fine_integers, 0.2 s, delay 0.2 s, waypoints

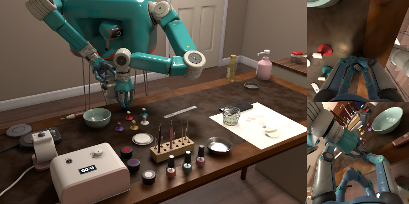R 288 97 112, 49 74 -46, -25 -39 -89, 44, tips 0 -75 123, 23 0 123, 0 -17 79, -23 0 123. L 340 180 27, -1 -1 -100, 9 -100 1, 4, tips 0 7 124, 8 0 124, 0 -10 125, -10 0 125. Camera 1436 631 612, -86 -25 -44, -28 96 0
28836,9677,11191,-19845,5839,-3620,4424,0,-7491,12298,2325,0,12312,0,-1726,7929,-2325,0,12312,34024,17958,2738,31248,1349,-103,422,0,732,12352,817,0,12370,0,-1030,12525,-957,0,12477

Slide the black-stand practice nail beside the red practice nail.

28938,9647,11271,-19844,5852,-3618,4358,0,-7490,12299,2294,0,12301,0,-1711,7947,-2294,0,12301,34007,17960,2327,31229,1354,-93,0,0,-187,11863,-310,0,11729,0,436,11720,479,0,11692
